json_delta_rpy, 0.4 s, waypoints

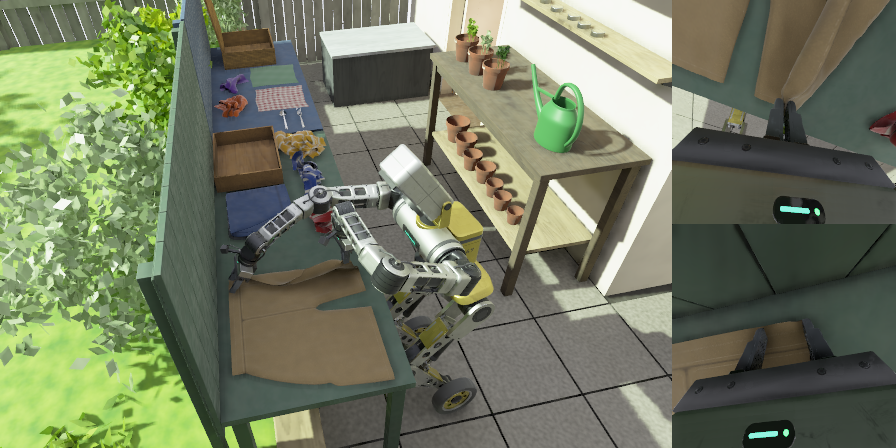R 715 -187 819, 52 -8 -85, -16 -99 0, 50. L 333 -48 928, 0 1 -100, 4 -100 -1, 4. Base. Camera 746 1028 2112, -25 -70 -66, -93 36 -3

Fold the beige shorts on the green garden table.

{"right": {"position": {"x": 0.1, "y": 0.7, "z": -4.8}, "rotation": {"roll": 0.0, "pitch": -0.1, "yaw": 0.0}, "grip": 0.40}, "left": {"position": {"x": 0.1, "y": 0.0, "z": 0.1}, "rotation": {"roll": 0.0, "pitch": 0.0, "yaw": 0.1}, "grip": 0.00}}
